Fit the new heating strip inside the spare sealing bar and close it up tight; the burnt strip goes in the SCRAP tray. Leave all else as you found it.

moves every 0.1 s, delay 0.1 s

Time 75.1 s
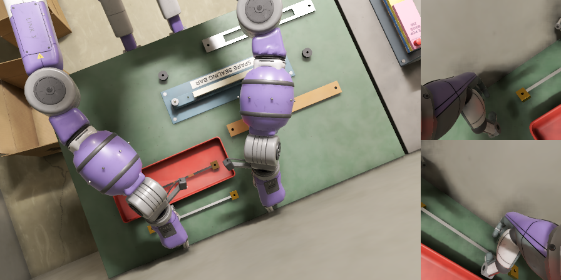C585 R478731211500600500539500408023t516519606i517571608m506543574r490540566e418668287 L534731235500600500461500592021t517479606i517430607m506456574r490460565e524668332

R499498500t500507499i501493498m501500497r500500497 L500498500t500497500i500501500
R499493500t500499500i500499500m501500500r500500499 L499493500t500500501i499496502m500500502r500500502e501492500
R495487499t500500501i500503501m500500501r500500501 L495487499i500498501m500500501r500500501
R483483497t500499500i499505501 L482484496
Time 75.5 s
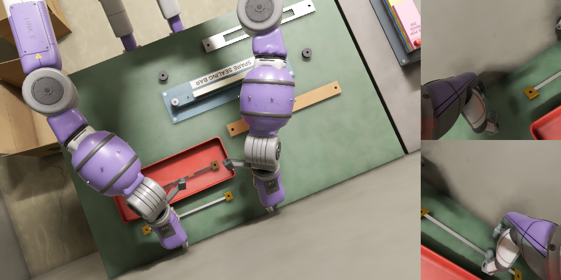C585 R477728211500600500539500408019t517522606i517569607m507543573r490540565e416666287 L534728235500600500461500592019t516477606i517429608m506457574r490460566e525665332

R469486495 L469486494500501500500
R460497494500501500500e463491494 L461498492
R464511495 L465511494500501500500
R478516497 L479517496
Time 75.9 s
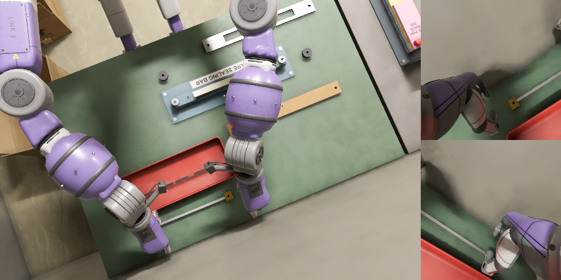C585 R463727209500600500538500408020t517523606i517572607m506543574r490540566e403663285 L520727232500600500462500592020t516477607i517428608m506457574r490460566e519664329

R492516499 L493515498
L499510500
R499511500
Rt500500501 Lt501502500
